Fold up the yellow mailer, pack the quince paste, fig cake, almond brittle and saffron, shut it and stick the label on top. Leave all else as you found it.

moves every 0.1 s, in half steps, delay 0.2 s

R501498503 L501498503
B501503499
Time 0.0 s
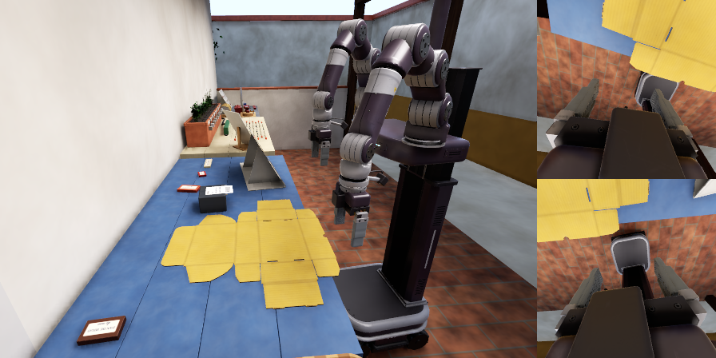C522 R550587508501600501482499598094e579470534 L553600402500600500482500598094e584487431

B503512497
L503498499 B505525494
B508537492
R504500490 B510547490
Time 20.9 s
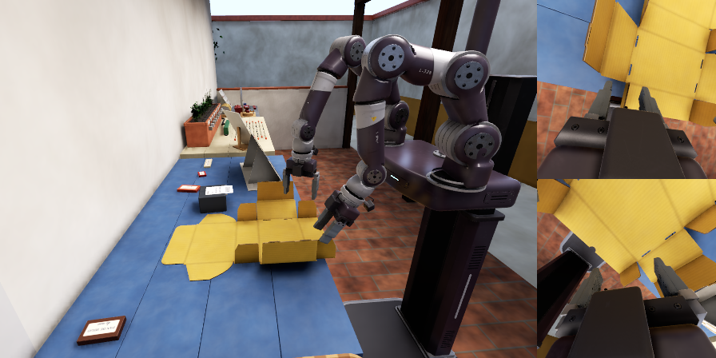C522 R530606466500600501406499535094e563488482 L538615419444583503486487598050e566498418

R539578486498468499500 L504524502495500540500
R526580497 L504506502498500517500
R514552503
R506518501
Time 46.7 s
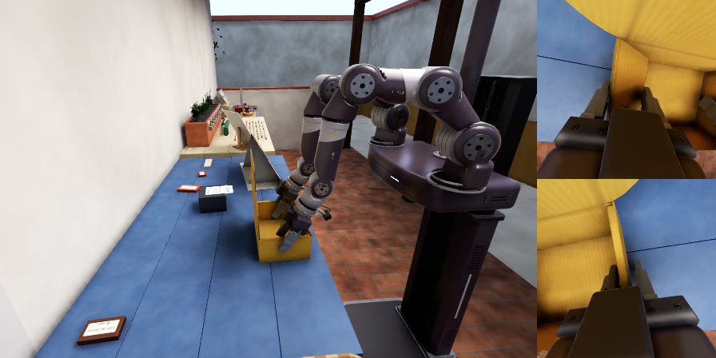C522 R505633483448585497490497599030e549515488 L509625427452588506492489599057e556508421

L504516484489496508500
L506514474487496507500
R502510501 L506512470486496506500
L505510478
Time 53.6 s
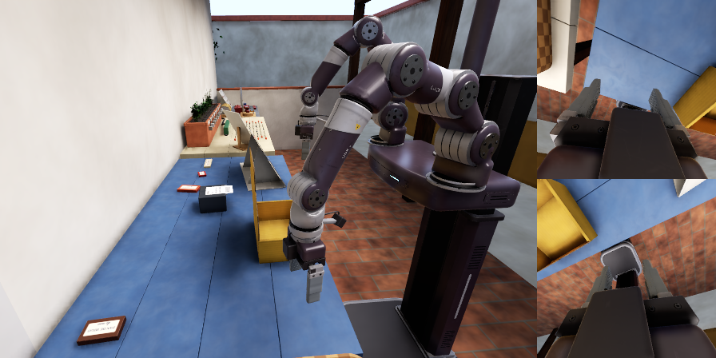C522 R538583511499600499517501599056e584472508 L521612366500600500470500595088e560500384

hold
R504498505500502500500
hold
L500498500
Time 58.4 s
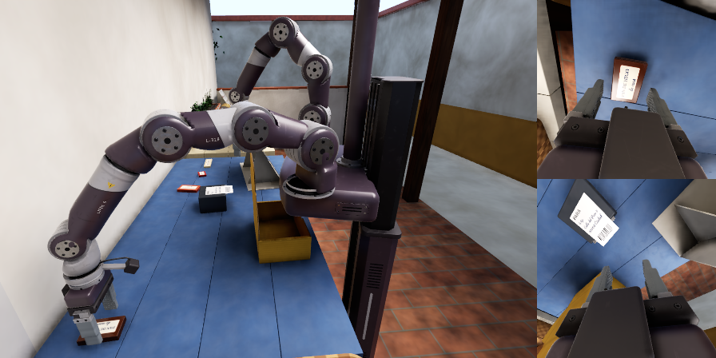C522 R471583522500600500542500591056e515472507 L407633359500600500485500599078e454528377

hold
L502496500
hold
hold
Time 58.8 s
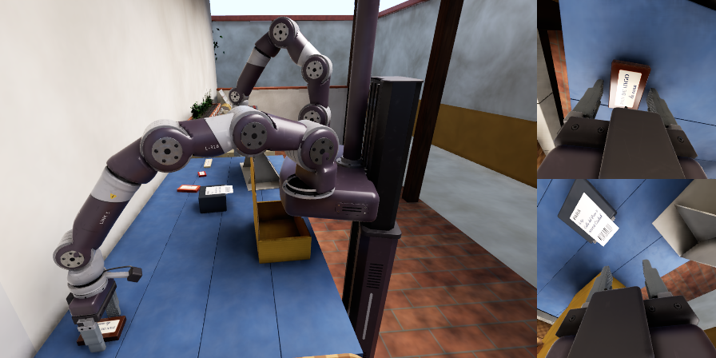C522 R471583522500600500542500591056e515472507 L407638359500600500485500599078e453531377

hold
hold
L502496500
hold
hold
hold
L502496502500500500474
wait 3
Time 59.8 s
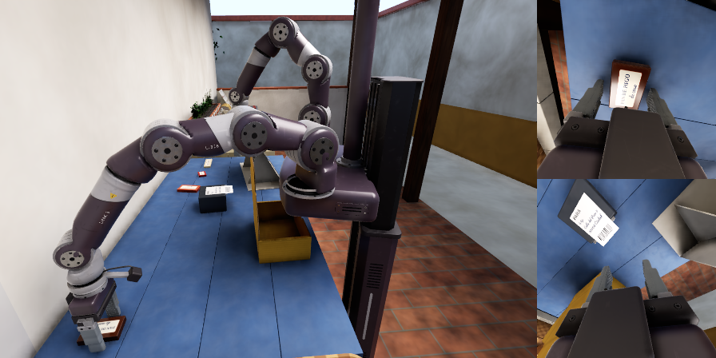C522 R471583522500600500542500591056e515472507 L407637359500600500485500599077e453531377

L502498500
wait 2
R502498500500500500536 L502478500500500500496
L502456500
L502430500500500500505
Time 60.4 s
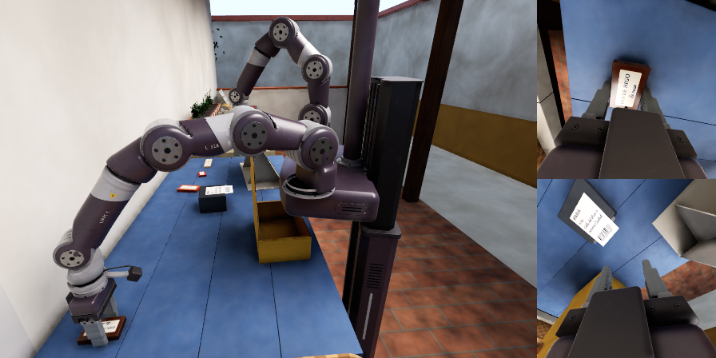C522 R471583522500600500542500591058e515472507 L407637359500600500485500599054e453531377

L504412499500506500500
L507398477500528500500
R502500502 L509398457500546500500
L508434465500536500500
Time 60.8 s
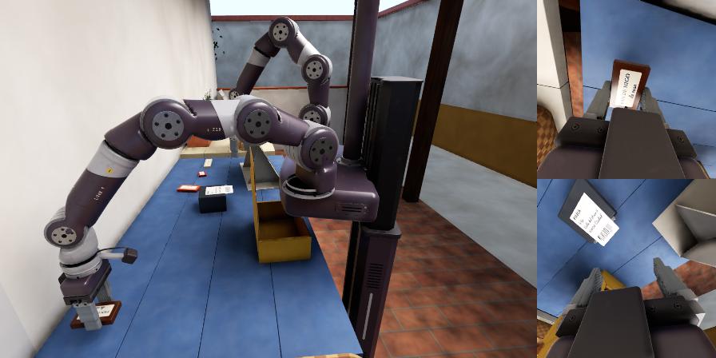C522 R471582522500600500542500591092e515472507 L407622358499600500489500599053e455520377

L505474485
hold
hold
hold
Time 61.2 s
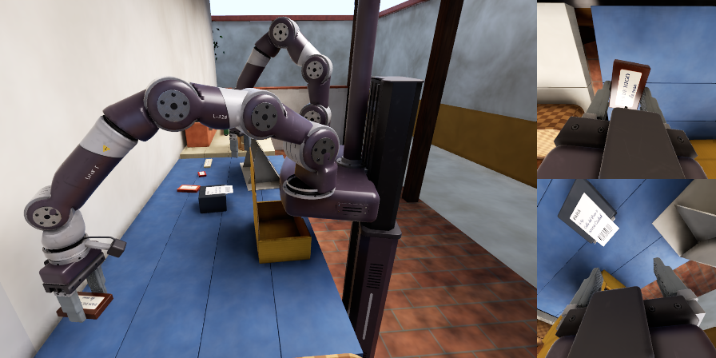C522 R471583522500600500542500591092e515472507 L408611352500600500510500600053e459511375

hold
R506498501
hold
hold
hold
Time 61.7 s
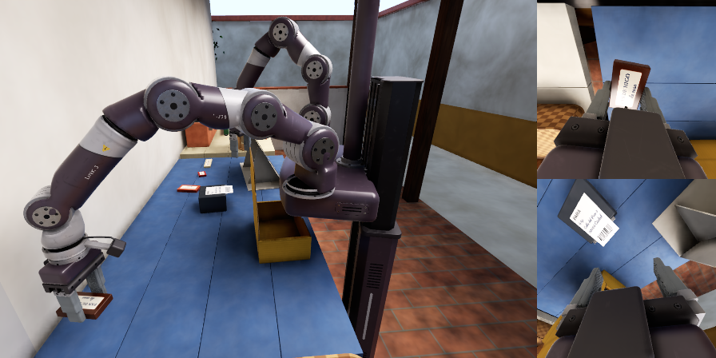C522 R471583522500600500542500591092e515472507 L408611352500600500510500600053e459511375

B499498502
B498492509
L502496502 B495483519
B493473529
R506500508 B491463538
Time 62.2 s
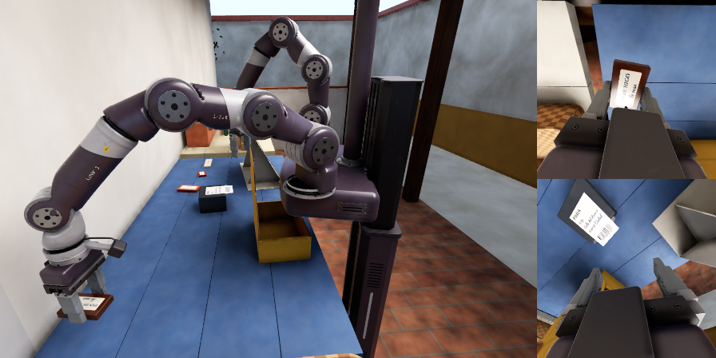C522 R471582522500600500541500591092e515472508 L409611352500600500508500600053e460511375

B489455546
B487449554
B487443561
B486438566
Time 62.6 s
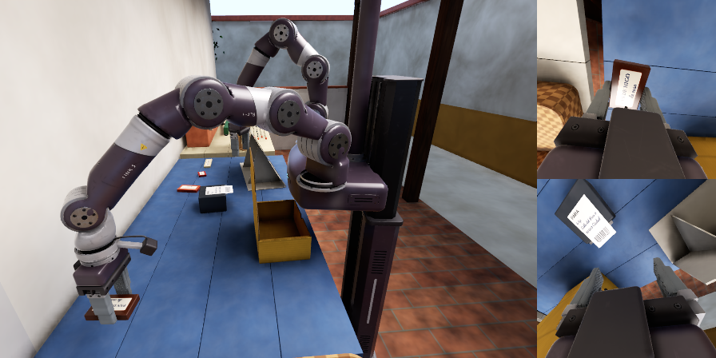C522 R470583528500600500531500595092e515472518 L426611352500600500498500600053e475511380

B485435569
B485432572
B485431574
B485432573
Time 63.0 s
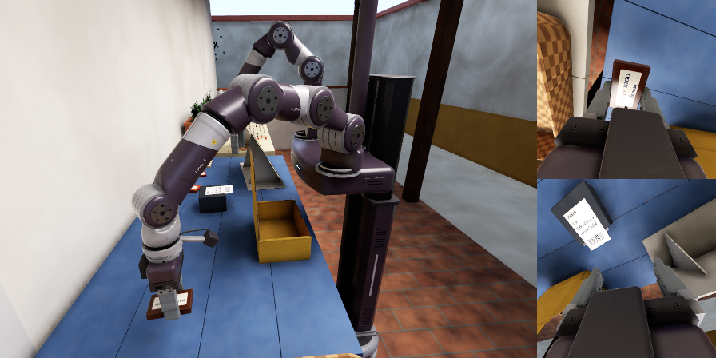C522 R466583536500600500513500599092e512472535 L456611354500600500479500598053e498511392

B485433571
B486436568
B487441562
B488447556
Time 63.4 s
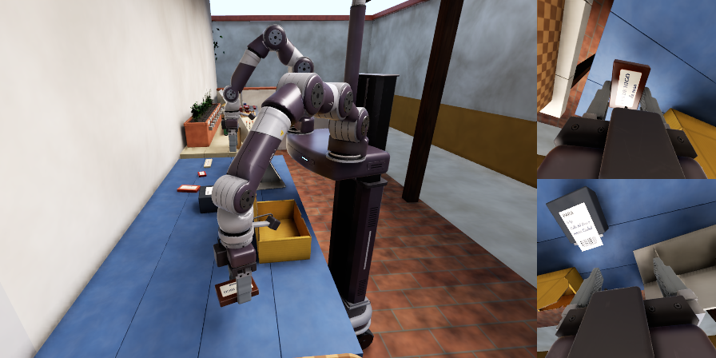C522 R459583544500600500491500600092e504472553 L489611365500600500458500591053e522512410

B489453550
B490461542
B492470532
B494479523
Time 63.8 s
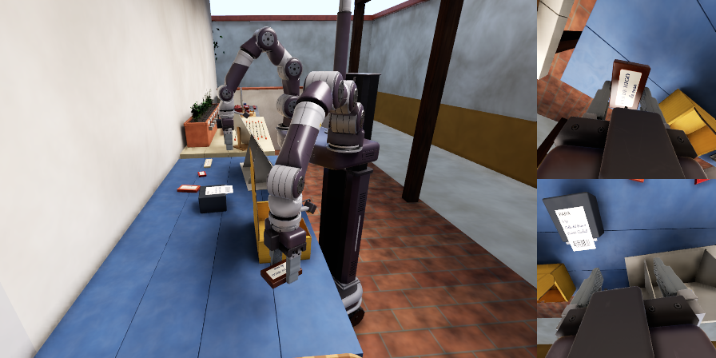C522 R453583549500600500474500597092e496472565 L512611378500600499443500583053e537512428

B497488513
hold
hold
hold
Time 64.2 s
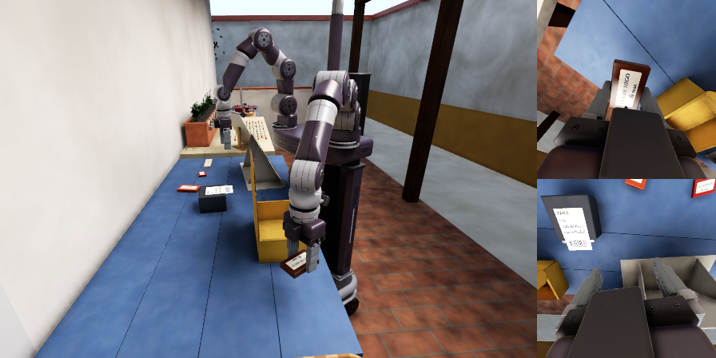C522 R450583552500600500467500594092e491472571 L522610385500600499438500578053e543512437

hold
hold
hold
hold
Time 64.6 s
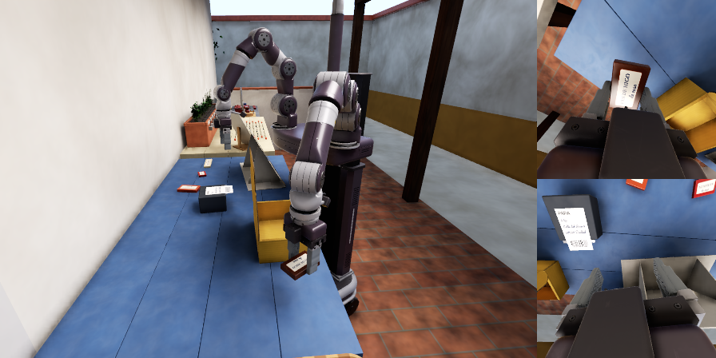C522 R450583551500600500467500594092e492472571 L522611384500600500438500578053e543512437

hold
R463528506500510500500 L502494525500512500500
R425556510500520500500 L505490550500524500500
R404570511500524500500 L503488563500530500500
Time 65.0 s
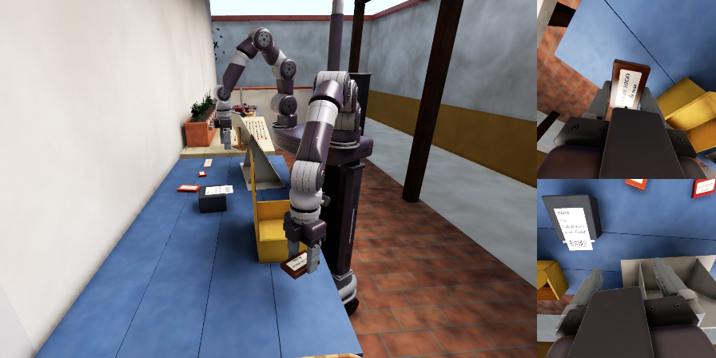C522 R450583551500600500467500594092e492472571 L522611385500600500438500578053e543512437

R402570512498526501500 L502488564502532499500
R407570512499526503500 L504488560502530499500
R407568512499526503500 L507490560502530499500
R406568510499524503500 L507490560500530500500
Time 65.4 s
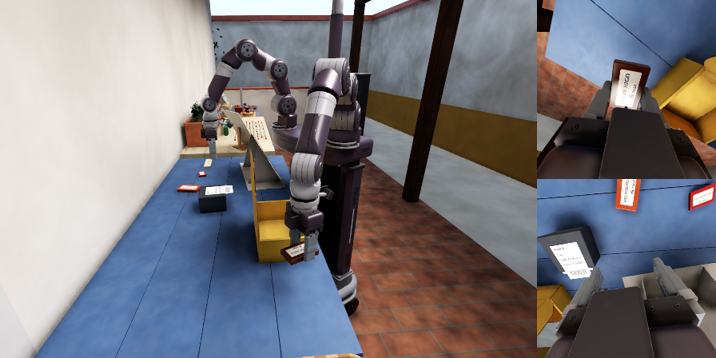C522 R432596553501600500483500598092e473483567 L522609396500600499454501589053e543503442

R406570510499524503500 L504490560501530502500
R406570510499526503500 L504490560503530501500
R413566510499524503500 L505490554502528499500
R445542508499514503500 L505492535502518499500
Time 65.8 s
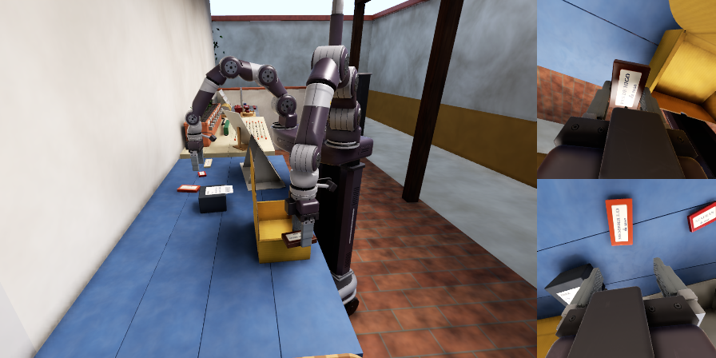C522 R413611555501600500501500600092e457500566 L523608408500600499475501597053e543496448

R479514504
hold
hold
hold
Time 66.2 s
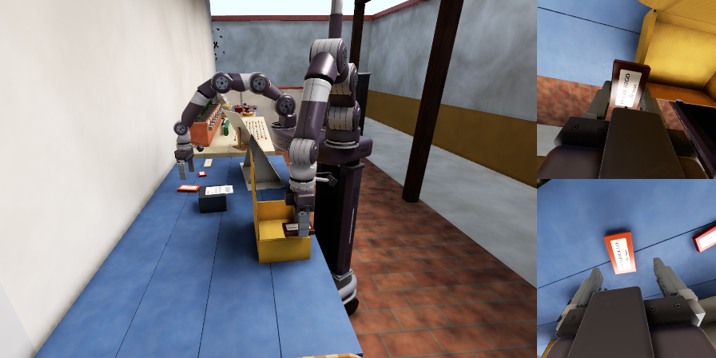C522 R400621556501600500512500599092e449513567 L523606416500600500489500599053e543492451

hold
hold
hold
R502498499
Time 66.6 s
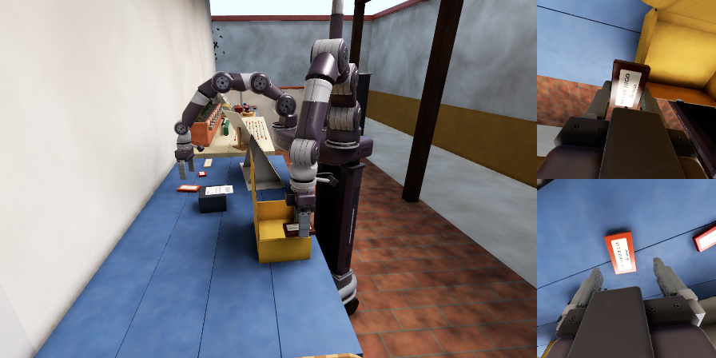C522 R400620556500600500512500599092e449513567 L524606415500600501488499599053e543492451

R501498497
hold
L501498502
hold
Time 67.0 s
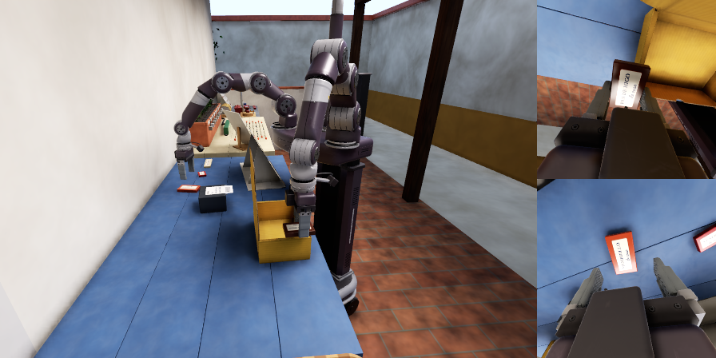C522 R400620556500600500512500599092e449513567 L524606415500600501488499599053e543492451

hold
R501528494500500500490
R501558487
R499574488
R500572493
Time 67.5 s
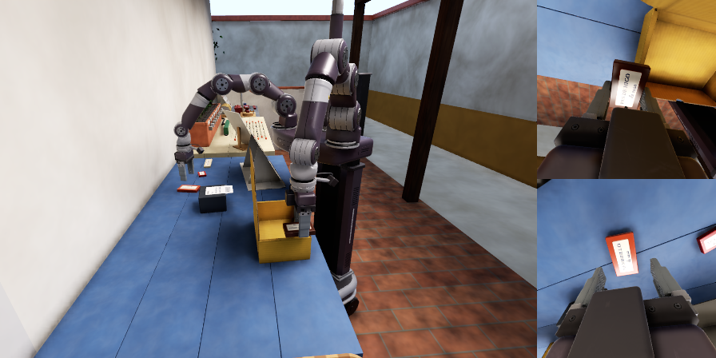C522 R400624555500600500512500599082e448515566 L524606415500600500488500599053e543492451

R501552497
R503528501
R503510501
hold
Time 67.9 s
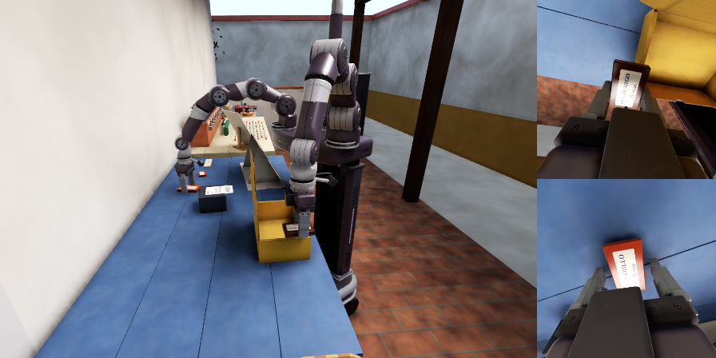C522 R400637553501600500512500599082e445527564 L524607415500600501488499599053e543492451

hold
R501498502
R501498502500500500474
hold
hold
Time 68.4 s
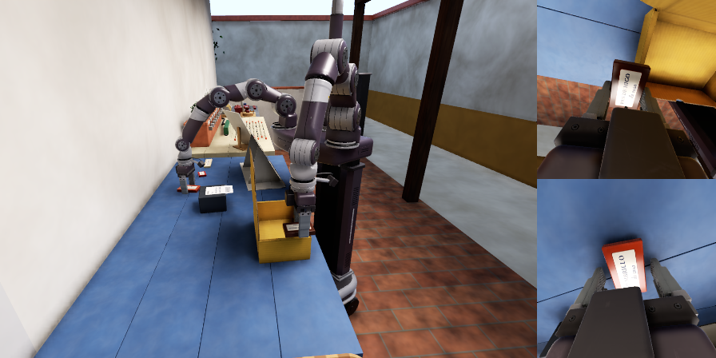C522 R400638553500600500512500599082e445528564 L524607415500600501488499599053e543492451

hold
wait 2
R501478502500500500496
R501456502
R501430502500500500505
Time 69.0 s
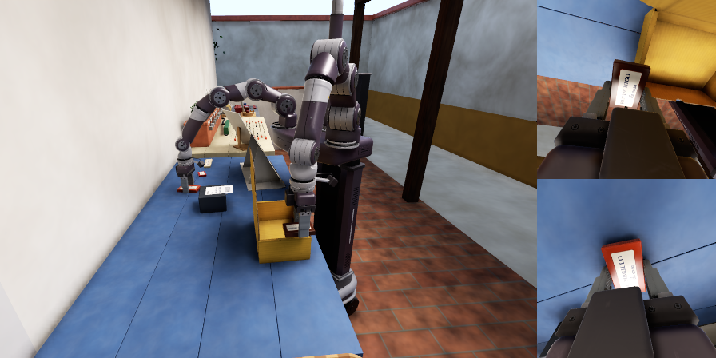C522 R400638553500600500512500599057e445528564 L524606415500600501488499599053e543492451

R512416499500500500500
R549428484500498500500
R590450466500496500500
R612462459500496500500
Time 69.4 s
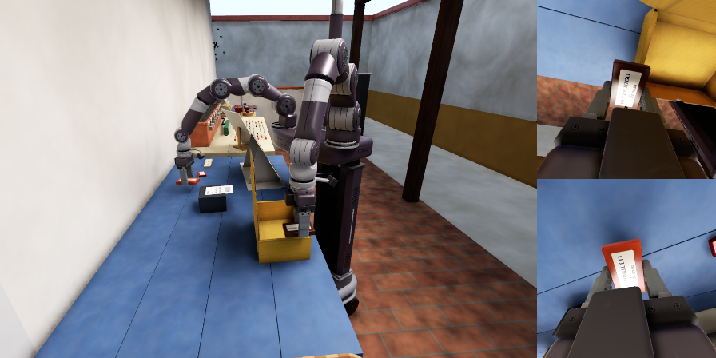C522 R401626553500600500512500599056e448517565 L524606415500600501488499599053e543492451

R615464457501496497500
R616466458501494497500
R615466459499494498500
R615466459499494498500
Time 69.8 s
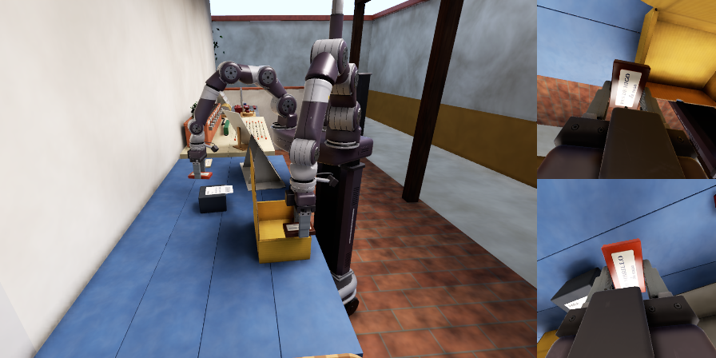C522 R421617545499600500509500600056e459501560 L524607415500600501488499599053e543492451

R614466458
R614466458499496496500
R615464459498494497500
R615466459499494498500
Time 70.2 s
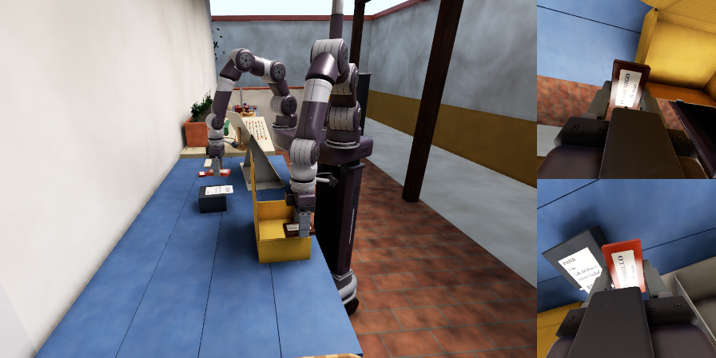C522 R445610536498600500505500600056e474490554 L524607415500600501488499599053e543492451

R615466459499494498500
R616466458499494496500
R615464459499494496500
R614464458
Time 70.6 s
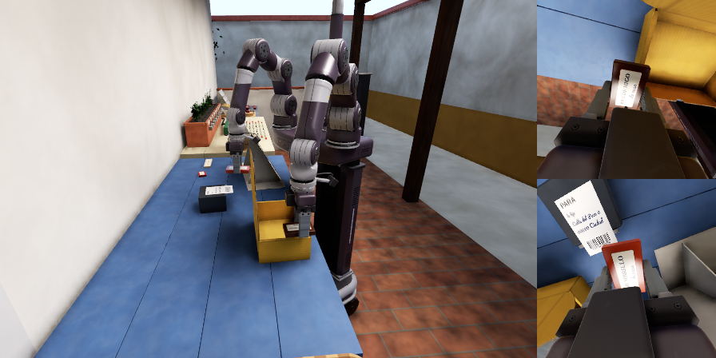C522 R468602527498600500501500600056e490482551 L524607415500600501488499599053e543492451

R613468456498496497500
R612474452498494497500
R607484440498494497500
R583504423501494497500
